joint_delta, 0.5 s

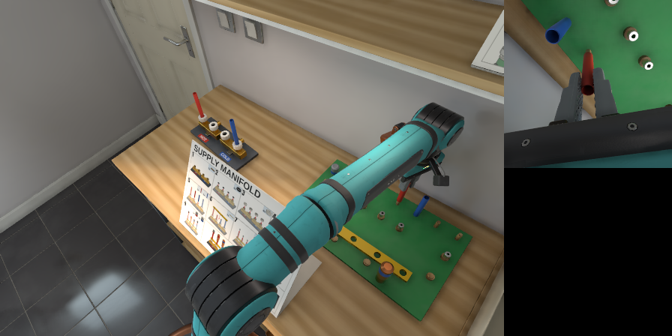R joints 3 17 78 0 84 -75, 835 -35 111, 0 0 -100, -95 30 0, 14. Base. Camera 269 -177 833, 32 54 -78, 76 -64 -13

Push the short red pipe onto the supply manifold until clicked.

R460481481500538556494
